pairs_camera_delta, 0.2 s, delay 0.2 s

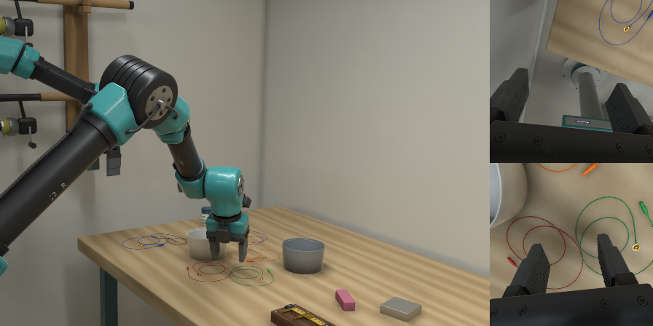R -39 222 1449, 4 91 41, 97 7 -25, 59. L -402 16 1658, -3 98 17, 72 14 -68, 94. Camera 521, 3 -98 -17

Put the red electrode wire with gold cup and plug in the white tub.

R: position x=-1 y=+14 z=+5 rotation rx=+0.1 ry=-0.3 rz=+0.0 | L: position x=+0 y=+0 z=+0
